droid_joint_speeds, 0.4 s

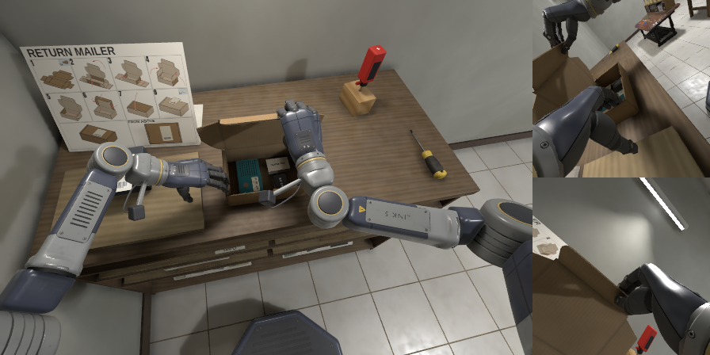R joints 31 63 -97 95 -37 -64 90, 637 -60 1062, 86 -3 -50, 50 12 86, 0, tips 15 43 124, 22 56 126, 4 55 125, -13 52 122, -27 52 109. L joints 39 66 -78 54 112 -73 -82, 564 153 894, 2 -19 -98, -6 98 -19, 86, tips 15 4 125, 21 -97 125, 4 -98 125, -12 -98 122, -27 -97 106. Torso joints 595. Base. Camera 260 64 1473, 48 -11 -87, -19 -98 2

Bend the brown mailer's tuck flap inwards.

[-0.02, -0.20, -0.19, -0.25, -0.77, -0.11, 0.46, 1.00, 0.000, 0.003, -0.002, 0.000, 0.000, 0.000, 0.000, 0.000, 0.000, 0.000, 0.000, 0.000, 0.000, 0.000, 0.000, 0.01, 0.00, 0.00, 0.01, 0.00, 0.00, 0.00, 0.12, 0.000, 0.000, 0.000, 0.000, 0.000, 0.000, 0.000, 0.000, 0.000, 0.000, 0.000, 0.000, 0.000, 0.000, 0.000, 0.000, 0.000, 0.000, 0.000]
